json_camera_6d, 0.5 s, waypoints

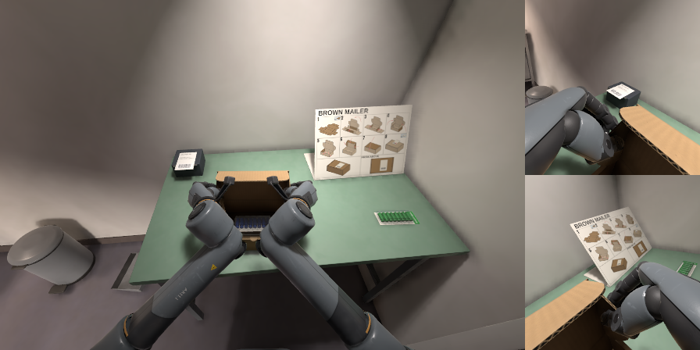R 85 48 629, -33 3 94, 88 -35 32, 0, tips 19 39 123, 24 56 126, 6 52 124, -13 48 120. L -140 49 624, 30 2 95, 90 33 -29, 0, tips 19 -39 123, 24 -57 125, 6 -52 124, -13 -48 120. Base. Head -1 45. Camera 652, 0 -71 -70
{"right": {"position": [0.085, 0.048, 0.629], "rotation": [-0.344, -0.935, -0.087, 0.880, -0.353, 0.317], "gripper": 0.000, "thumb": [0.019, 0.039, 0.123], "index": [0.024, 0.056, 0.126], "middle": [0.006, 0.052, 0.124], "ring": [-0.013, 0.048, 0.120]}, "left": {"position": [-0.140, 0.049, 0.624], "rotation": [0.315, -0.945, -0.083, 0.901, 0.325, -0.287], "gripper": 0.000, "thumb": [0.019, -0.039, 0.123], "index": [0.024, -0.057, 0.125], "middle": [0.006, -0.052, 0.124], "ring": [-0.013, -0.048, 0.120]}, "base": [0.000, 0.000, 0.000], "head": [-0.011, 0.780]}

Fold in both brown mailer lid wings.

{"right": {"position": [0.073, 0.073, 0.628], "rotation": [-0.391, -0.900, -0.193, 0.837, -0.434, 0.332], "gripper": 0.000, "thumb": [0.019, 0.050, 0.119], "index": [0.023, 0.042, 0.121], "middle": [0.006, 0.048, 0.123], "ring": [-0.013, 0.048, 0.120]}, "left": {"position": [-0.128, 0.074, 0.623], "rotation": [0.364, -0.911, -0.191, 0.861, 0.408, -0.303], "gripper": 0.000, "thumb": [0.018, -0.051, 0.119], "index": [0.023, -0.046, 0.121], "middle": [0.006, -0.049, 0.123], "ring": [-0.013, -0.048, 0.120]}, "base": [0.000, 0.000, 0.001], "head": [-0.012, 0.781]}
